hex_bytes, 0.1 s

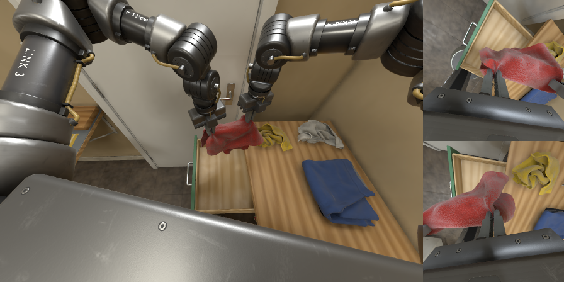R 153 424 392, 0 100 1, 92 0 39, 5. L -2 422 329, 11 99 4, 92 -11 39, 7. Base. Head 12 56. Camera 1534, 0 83 56, 100 0 0

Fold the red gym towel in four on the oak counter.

800800800800800800FFF7F8805805800800800EFC800800790800800
